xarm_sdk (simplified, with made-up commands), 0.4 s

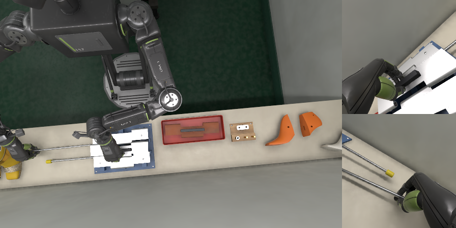R 504 -376 894, -1 18 -98, 100 1 -1, 0, tips 8 45 121, 18 46 122, 7 44 66, -10 42 60, -22 40 55. L 534 37 957, 0 17 -98, -100 0 0, 9, tips 14 -35 125, 24 -58 125, 5 -59 125, -10 -43 56, -22 -42 51. Base. Camera 470 295 1861, -9 1 -100, 9 100 0
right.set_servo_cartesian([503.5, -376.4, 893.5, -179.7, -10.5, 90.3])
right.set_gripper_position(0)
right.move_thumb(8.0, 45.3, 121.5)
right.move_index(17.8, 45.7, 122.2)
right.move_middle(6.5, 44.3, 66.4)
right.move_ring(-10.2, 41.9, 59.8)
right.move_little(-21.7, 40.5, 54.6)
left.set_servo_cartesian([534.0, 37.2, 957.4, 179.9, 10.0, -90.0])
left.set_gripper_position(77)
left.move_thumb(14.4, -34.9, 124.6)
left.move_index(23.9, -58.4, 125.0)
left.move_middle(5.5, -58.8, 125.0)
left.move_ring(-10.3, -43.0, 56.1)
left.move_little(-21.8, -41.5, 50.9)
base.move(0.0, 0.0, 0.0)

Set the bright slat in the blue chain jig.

right.set_servo_cartesian([503.4, -376.3, 894.1, -179.7, -10.7, 90.3])
right.move_thumb(17.4, 43.4, 123.2)
right.move_index(16.3, 51.7, 124.5)
right.move_middle(6.5, 44.4, 67.1)
right.move_ring(-10.3, 41.7, 59.9)
right.move_little(-20.8, 40.5, 54.0)
left.set_servo_cartesian([533.9, 38.9, 957.5, 179.8, 10.1, -89.7])
left.set_gripper_position(0)
left.move_thumb(15.2, -55.4, 117.3)
left.move_index(22.1, -48.3, 121.2)
left.move_middle(5.2, -48.1, 120.0)
left.move_ring(-10.4, -43.2, 56.0)
left.move_little(-21.3, -41.1, 51.6)
